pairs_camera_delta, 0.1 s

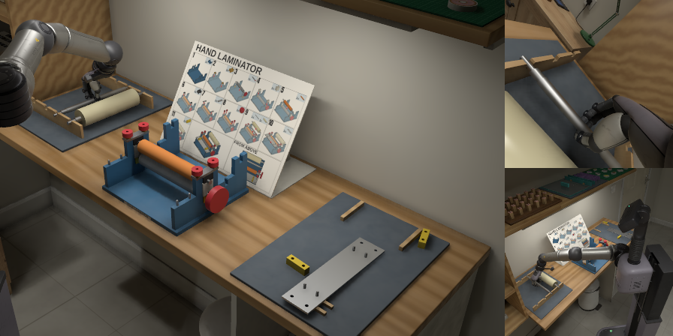R -489 -211 1933, -2 84 54, -75 -37 55, 11, tips 13 26 104, 20 49 105, 5 49 105, -8 33 50. Base. Camera 1779, 2 -84 -54

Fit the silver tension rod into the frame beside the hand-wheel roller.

position x=+0 y=+0 z=+0 grip=-11 thumb thumb_x=+1 thumb_y=+12 thumb_z=-4 index index_x=-1 index_y=-6 index_z=-2 middle middle_x=+0 middle_y=-6 middle_z=-2 ring ring_x=+0 ring_y=-2 ring_z=+1 | base forward=+0 left=+0 turn_left=+0.0
